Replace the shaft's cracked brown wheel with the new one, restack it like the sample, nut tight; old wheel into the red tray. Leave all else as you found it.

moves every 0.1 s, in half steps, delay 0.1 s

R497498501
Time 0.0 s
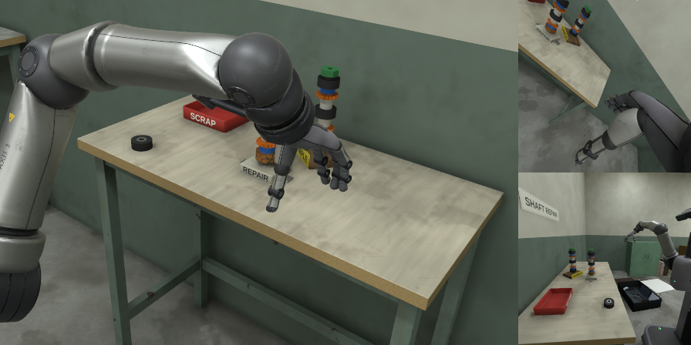C529 R517584395500600500574500567081t513490603i518589604m503590605r489590602e440556413

hold
Ri501500500r500491501
Rm501500500r500464495
Ri502500500m502500500r502446473
Rr502457456
Rr502480460
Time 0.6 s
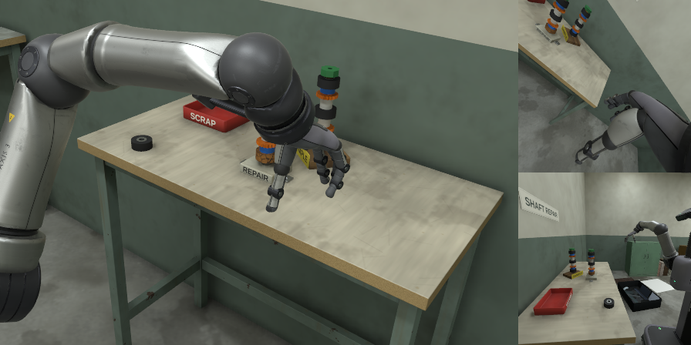C529 R517584395500600500574500567081t513490603i519589604m504590605r489553596e440556413

hold
hold
Rr500500498
hold
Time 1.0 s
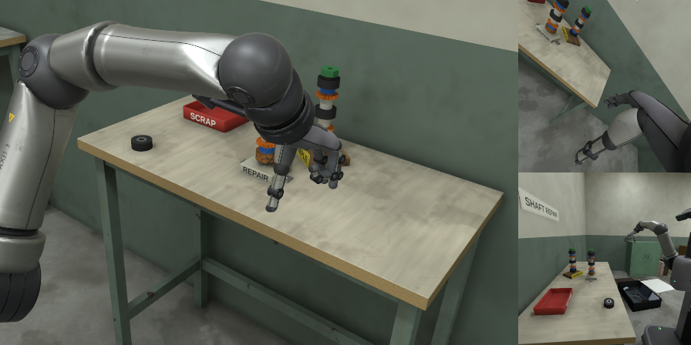C529 R517584395500600500574500567081t513489603i520589604m505590605r491533556e440556413

R497500501
Re499492504
Re498486506
Re500478508
Re500476508
R499500502e500470508
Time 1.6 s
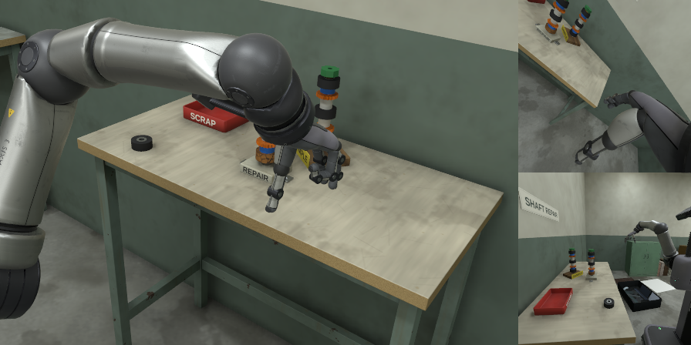C529 R517585395500600500574500567081t513489603i520589604m505590605r491533556e440554414

Re499466510
Re501462511
Re501458511
Re503456511
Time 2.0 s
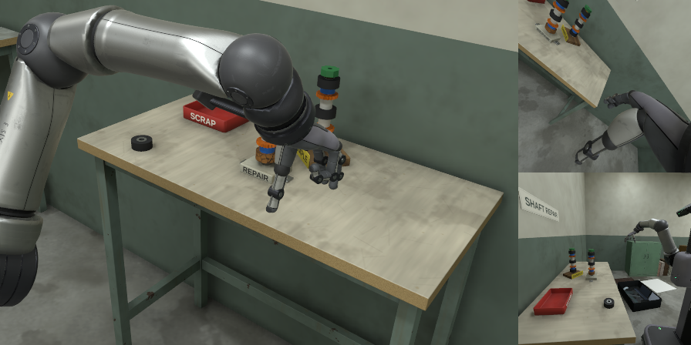C529 R517585395500600500574500567081t513489603i520589604m505590605r491533556e440549415

Re503452511
Re505450510
Re505450510
Re508450509
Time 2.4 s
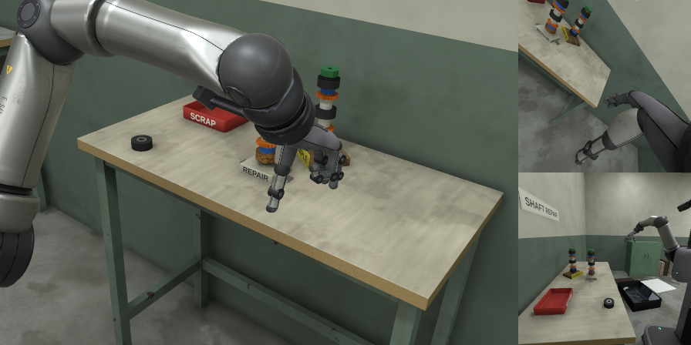C529 R517585395500600500574500567081t513489603i520589604m505590605r491533556e440542417

Re508450509
Re508450507
Re510450507
Re511450505
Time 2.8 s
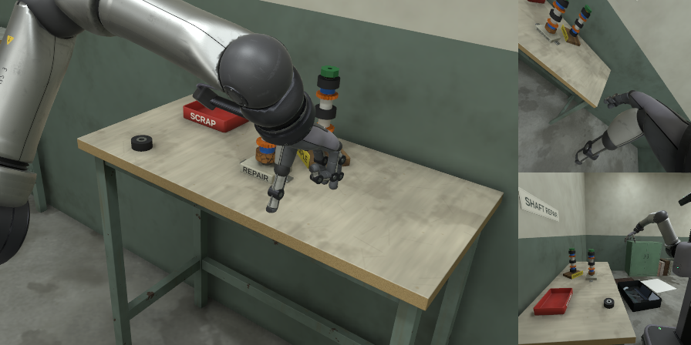C529 R517585395500600500574500567081t513489603i520589604m505590605r491533556e441534418

Re513450506
Re513450504
Re516450503
Re516452503
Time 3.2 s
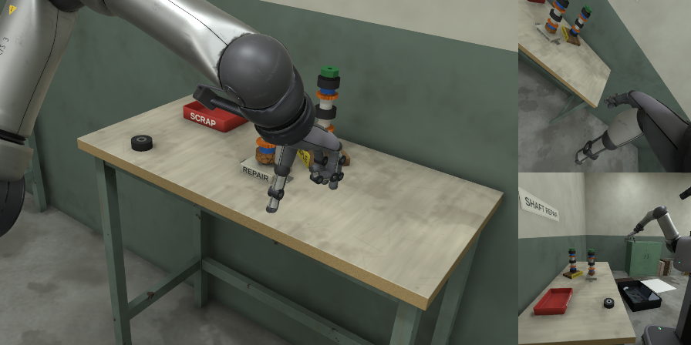C529 R517585395500600500574500567081t513489603i520589604m505590605r491533556e443526419

R497498501e514456502
Re512462502
Re512468502
Re510474501
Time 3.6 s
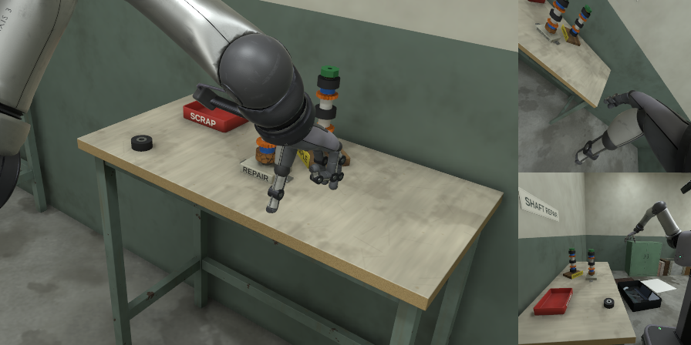C529 R517585395500600500574500567081t513489603i520589604m505590605r491533556e446519419

Re508478500
R497496501
hold
hold
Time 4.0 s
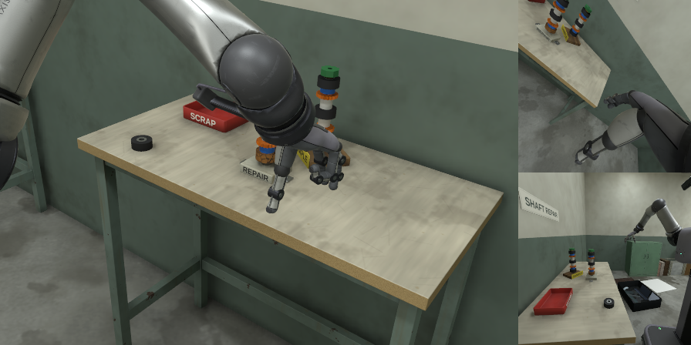C529 R517585395500600500574500567081t513489603i520589604m505590605r491533556e447515419

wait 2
R499498504498496499500
R503500509496488499500e504494495
R509502519490476497500e505490489
R515502532487462494500e506486481
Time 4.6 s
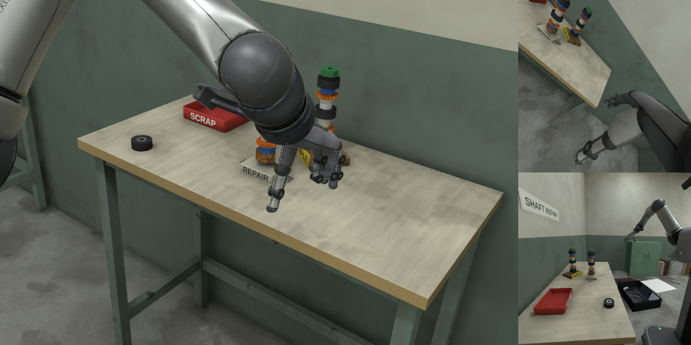C529 R517585395500600499573500569081t513489603i520589604m505590605r491533556e448515419

R522506544487450490500e508486475
R524514558488442486500e512488468
R521528575495440484500e516490463
R511544591504440480500e522490457
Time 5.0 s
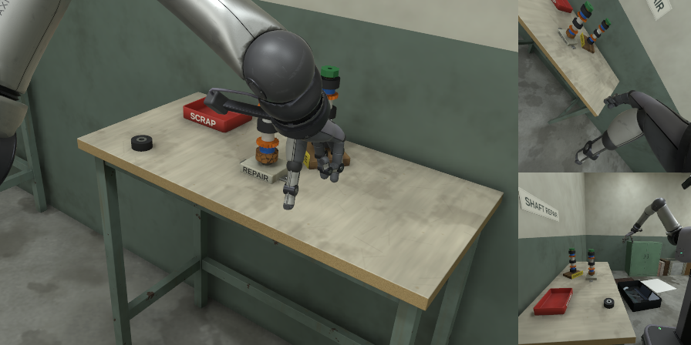C529 R521586401505600493555503584081t513489603i520589604m505590605r491533556e449513416

R501552611515442479500e526492451
R493550632522442477500e529494446
R483540650525440472500e530496442
R474526664531444468500e533496435
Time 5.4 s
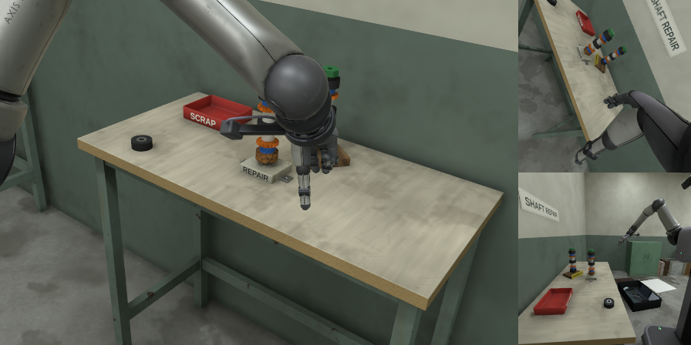C529 R523594417517599501525495597081t513489603i520589604m505590605r491533556e453512409

R475510662537462474500e541502416
R479496648542488486500e552510395
R485478629544510499500e557522377
R485460615543522509500e559536372
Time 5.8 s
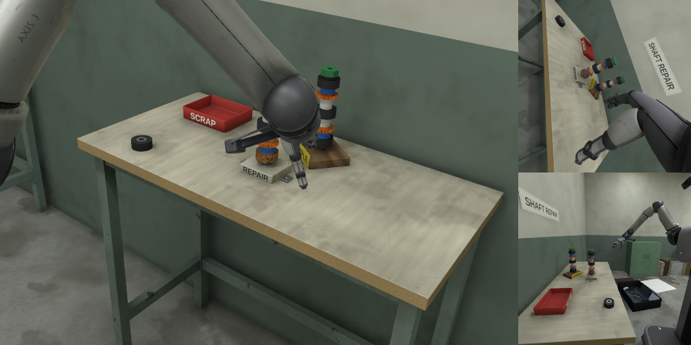C529 R521598443528593523500476597081t513489603i520589604m505590605r491533556e458512397

R477464600531526516500e558548380
R465482579511526520500e557558398
R452498559493522523500e551564415
R443502537482516524500e545566428
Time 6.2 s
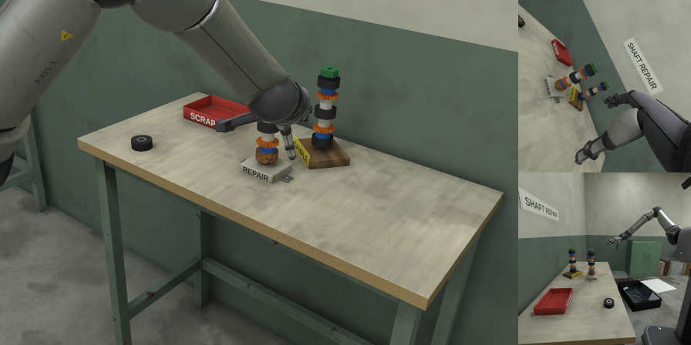C529 R518593460527589536513459590081t513489603i520589604m505590605r491533556e467518378

R438496518478510523500e539566435
R433488500475504521500e534566439
R431480487473500521500e527566439
R437470474473496519500e522564442
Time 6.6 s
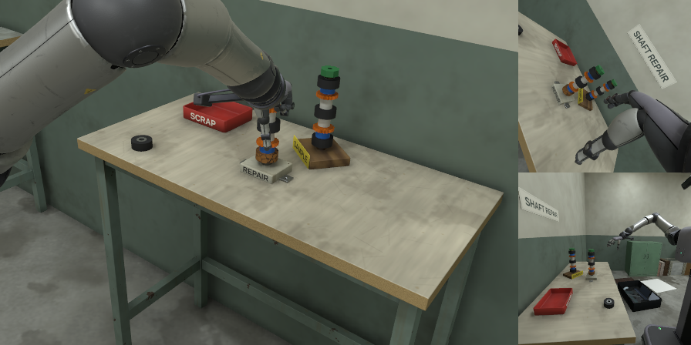C529 R509593464517595525525471593081t513489603i520589604m505590605r491533556e474528368

R442466463476494518500e517562447
R447462454476490516500e511556451
R453464450479490512500e507552456
R459466450482490511500e504544461
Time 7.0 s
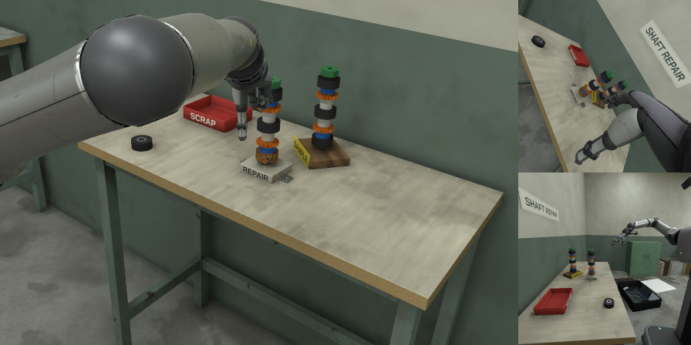C529 R499589459507599512524486596081t513489603i520589604m505590605r491533556e477538359

R467470452485490508500e502538467
R473474458486490506500e501530475
R479480466488492505500e502524482
R486484477
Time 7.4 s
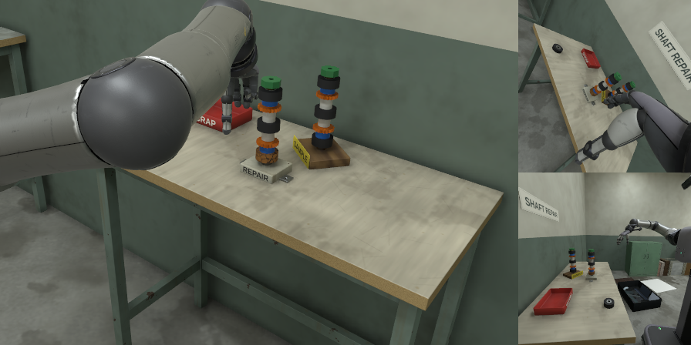C529 R493584451502600504519496598081t513489603i520589604m505590605r491533556e477544353

R492490487
hold
hold
hold
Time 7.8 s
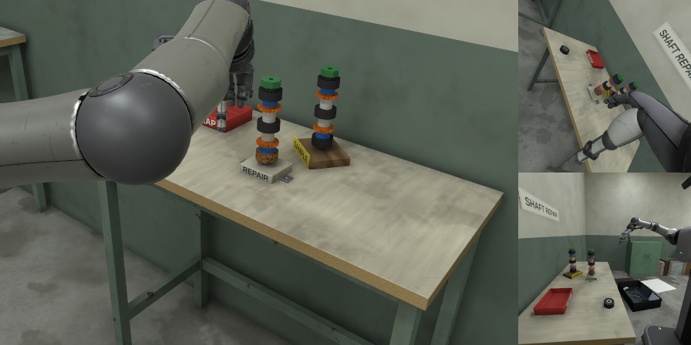C529 R492582448500600501517499598081t513489603i520589604m505590605r491533556e477546352

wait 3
R497498501
hold
hold
B501500501
B508501504
R497500503 B520502509
B534504514
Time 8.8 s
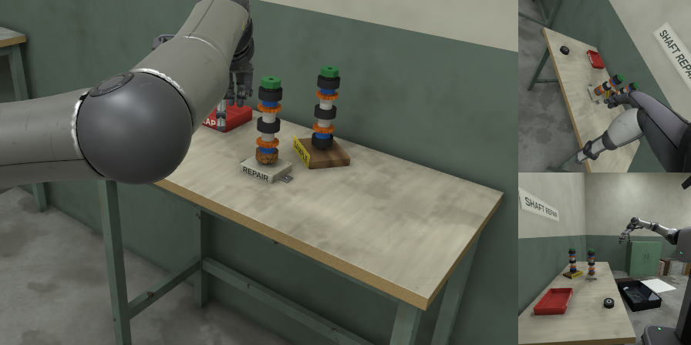C529 R492582449500600501517499599081t513489603i520589604m505590605r491533556e478546353

B545506520
B554507524
B559508527
B561508528
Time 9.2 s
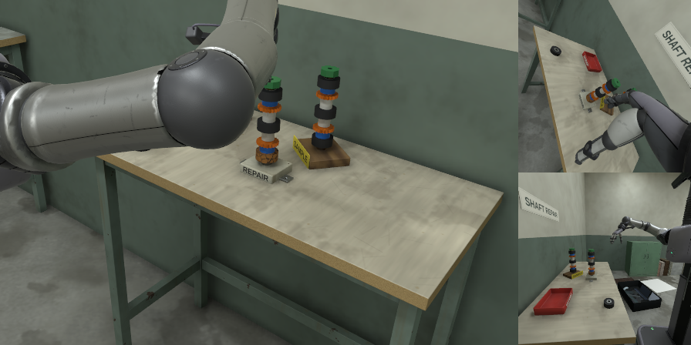C529 R501582470500600500511500599081t513489603i520589604m505590605r491533556e492546373

B560508527
B557507525
R498498499 B550506522
B540505518
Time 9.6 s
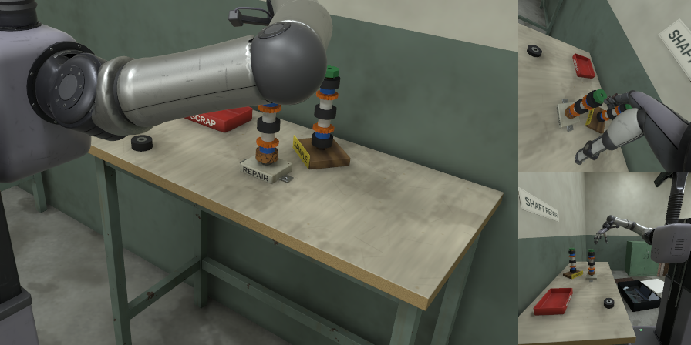C529 R512582500500600500503500600081t513489603i520589604m505590605r491533556e511546402

R495496494500500500500 B528504513
B515502507
hold
hold
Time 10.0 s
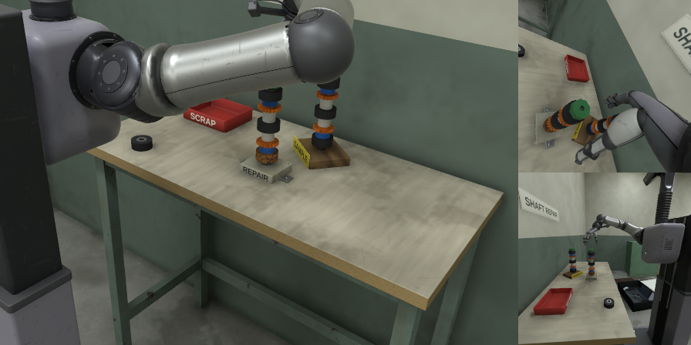C529 R517582516500600500499500600081t513489603i520589604m505590605r491533556e520546418

hold
hold
hold
hold
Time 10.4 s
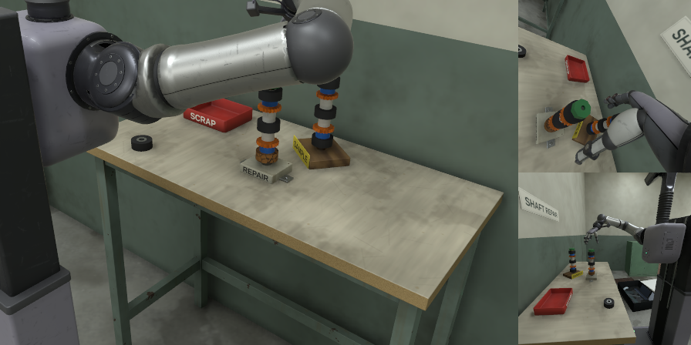C529 R516582514500600500499500600081t513489603i520589604m505590605r491533556e520546418

hold
hold
R477506520t500508501i500489501m500492500
R459516538500498500500t500512501i500487501m500488500
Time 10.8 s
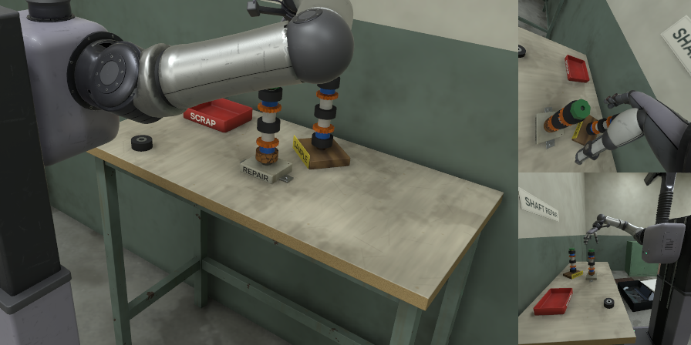C529 R516582515500600500499500600081t513489603i520589604m505590605r491533556e520546418

R454532540t500508501i500494500m500488500
R463546532t500505500i500496500m500495500
R478554518t500504500
R489554507t501518500i500490500m500493499r500500498
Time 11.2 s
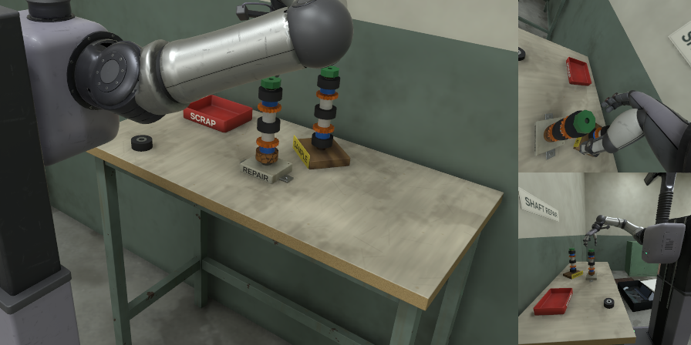C529 R511586520500600500498500600065t513500605i520578605m505577605r491533556e520542423

R495540503t500506500i500498500m500497500r500500499
Rt500498500i500501500m500499500
Ri500504500r500500501
Rm500502500
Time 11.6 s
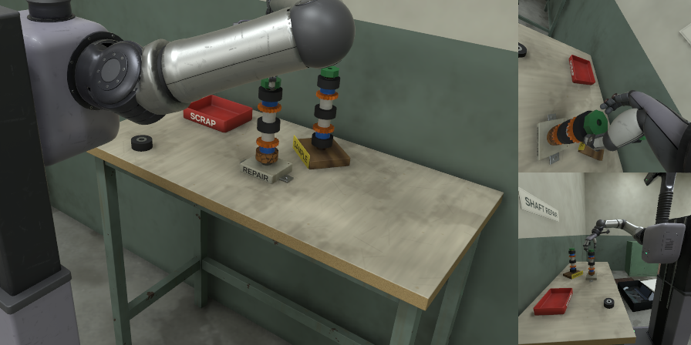C529 R510593521500600500498500600053t513508605i520573606m505574605r491533555e520543424

Rm500501500
hold
hold
R498498499498528499500t500507500i500492500m500492500
R498498499498552499500t500511500i500489500m500488500e492478506
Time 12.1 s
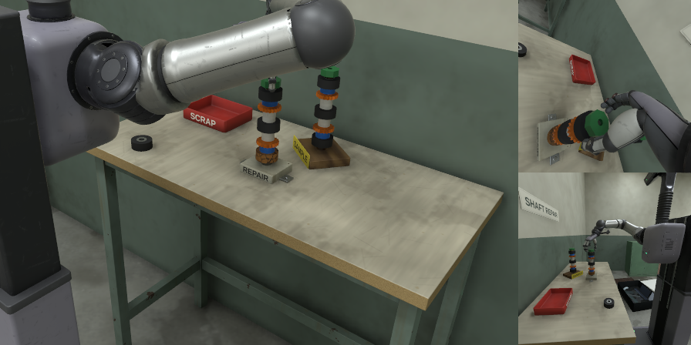C529 R510594521500600500499500600059t513503605i520575605m505575605r491533556e521543424

R498498499501552498500i500489500m500488500
R497500501t500510500i500488500m500488500
Rt500510500i500492500m500493500
Rt500499500i500499500m500499500
